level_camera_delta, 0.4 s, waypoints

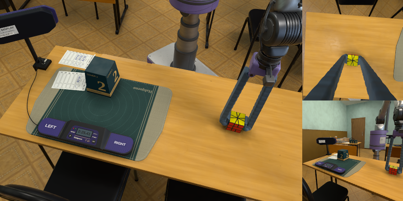R 332 802 517, -2 100 -4, -95 -1 30, 54. Camera 846, 1 80 61, 100 -1 0

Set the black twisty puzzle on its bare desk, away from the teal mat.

R500509500499500500496
